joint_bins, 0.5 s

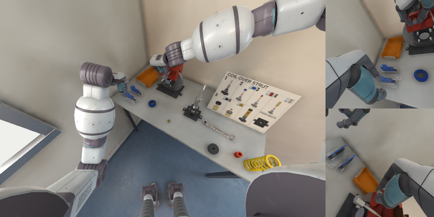R joints -57 147 54 111 34 -39 54, 743 -31 251, 39 -19 -90, 61 79 10, 0, tips 20 46 153, 25 73 155, 9 56 78. L joints 33 14 -8 128 10 -104 15, 611 194 221, 0 0 -100, -100 0 0, 12, tips 21 -35 154, 23 -80 155, 8 -55 93. Torso joints 518. Base. Camera 157 -5 717, 54 -4 -84, -7 -100 0

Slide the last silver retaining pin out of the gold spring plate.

128 129 129 132 126 124 131 0 128 128 128 128 128 128 128 128 128 128 128 128 128 128 128 128 26 128 128 128 128 128 128 128 128 128 128 128 128 128
